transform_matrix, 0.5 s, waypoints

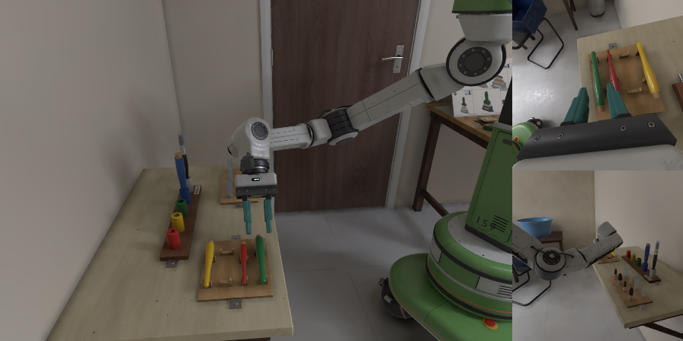R 893 -54 71, 28 61 -74, 91 -41 0, 35. Camera 1158 489 526, -39 -80 -46, -89 46 -4
matrix: 0.307 0.911 0.275 0.893 0.675 -0.412 0.612 -0.054 0.671 -0.002 -0.741 0.071; gripper: 0.035

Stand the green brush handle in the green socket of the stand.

matrix: 0.307 0.911 0.275 0.893 0.675 -0.412 0.612 -0.055 0.671 -0.002 -0.741 0.034; gripper: 0.000
